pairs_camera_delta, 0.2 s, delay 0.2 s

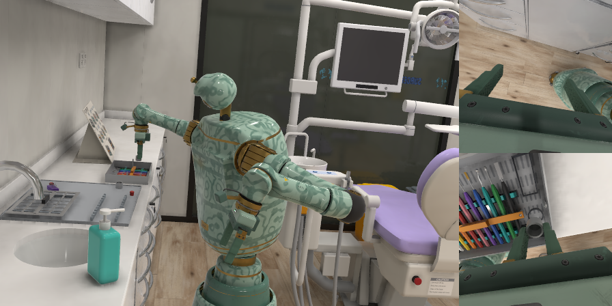R -432 14 2438, -8 98 19, -9 -20 98, 28. L -7 259 1359, -42 90 13, -13 -20 97, 110. Base. Camera 600, 9 -98 -19

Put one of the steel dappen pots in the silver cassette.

R: position x=+0 y=+6 z=+3 rotation rx=+0.3 ry=-0.1 rz=+0.0 grip=-28 | L: position x=+0 y=+0 z=+0 | base forward=+0 left=+0 turn_left=+0.0
